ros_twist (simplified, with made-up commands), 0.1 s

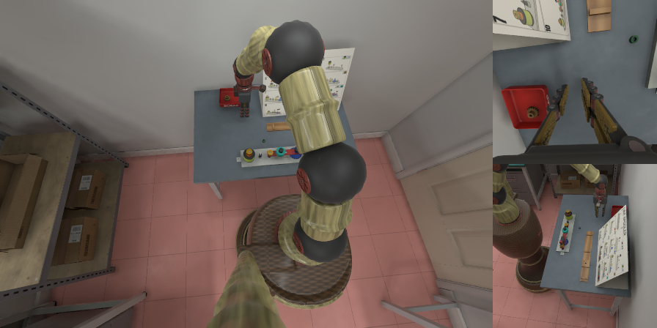R 643 174 70, 1 0 -100, -100 1 -1, 28. Camera 35 192 904, 36 -2 -93, -4 -100 0

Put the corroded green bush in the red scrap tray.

twist: {linear: {x: -0.197, y: -0.135, z: -0.016}, angular: {x: 0.00, y: 0.00, z: 0.00}}
gripper: {position: 0.028}
